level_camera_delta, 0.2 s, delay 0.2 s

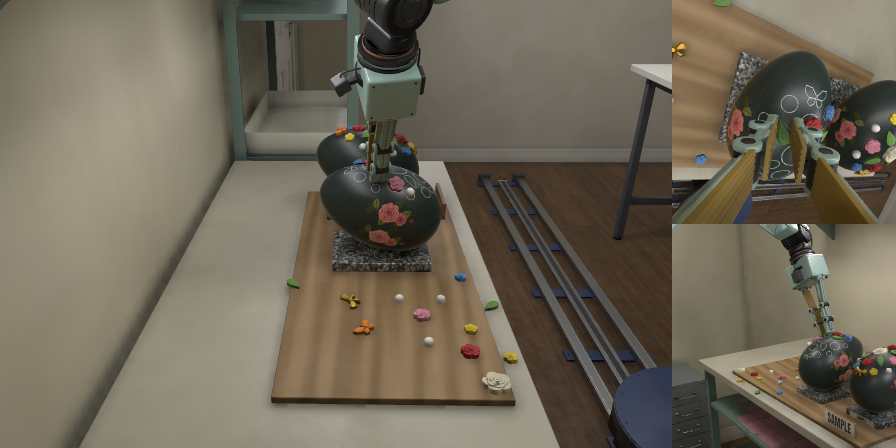R 73 367 1020, -1 89 45, -15 -45 88, 17. Base. Camera 1446, 0 43 90, 100 1 0

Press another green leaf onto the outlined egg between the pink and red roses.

R500499500500500500510 B500500500
